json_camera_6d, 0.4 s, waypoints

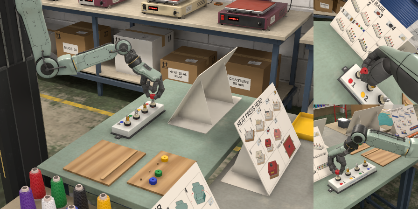R -21 -47 2142, 2 90 44, 96 10 -25, 19, tips 19 37 148, 31 76 150, 8 75 150, -13 51 67. Base. Camera 988, -2 -90 -43
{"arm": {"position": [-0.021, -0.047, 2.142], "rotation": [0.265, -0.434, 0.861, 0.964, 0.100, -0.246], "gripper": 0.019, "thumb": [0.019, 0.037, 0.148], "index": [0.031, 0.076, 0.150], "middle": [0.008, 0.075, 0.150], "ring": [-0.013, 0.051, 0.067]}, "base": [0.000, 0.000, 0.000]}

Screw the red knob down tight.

{"arm": {"position": [-0.021, -0.048, 2.143], "rotation": [0.722, -0.312, 0.617, 0.692, 0.306, -0.654], "gripper": 0.004, "thumb": [0.021, 0.047, 0.145], "index": [0.030, 0.071, 0.148], "middle": [0.008, 0.070, 0.148], "ring": [-0.013, 0.051, 0.067]}, "base": [0.000, 0.000, 0.000]}
